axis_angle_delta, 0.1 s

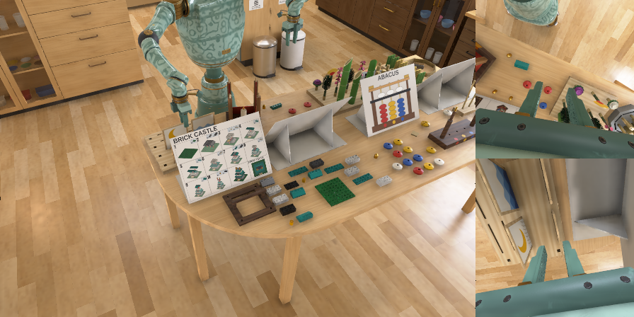R 523 -503 242, 0 1 -100, 99 -14 0, 28. L 376 277 330, 0 0 -100, 1 100 0, 40. Base. Camera 1681 -1052 1209, -59 42 -69, 60 80 -2

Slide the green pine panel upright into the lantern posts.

right position: 0.0 0.0 -0.1; rotation: -0.07 -0.81 -0.58 0.6
left position: 0.0 0.0 0.0
base: 0.0 0.0 0.0
